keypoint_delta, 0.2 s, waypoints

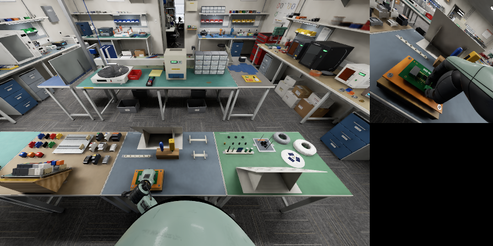R -247 885 318, -2 100 7, -3 -7 100, 8, tips 19 40 148, 30 67 150, 8 67 150, -13 52 67. Base. Head 0 45. Camera 983, 0 71 71, 100 0 0

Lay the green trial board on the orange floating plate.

R500503500499500508500502492t501524491i498488495m499488494r500500500 B500500500 E500500
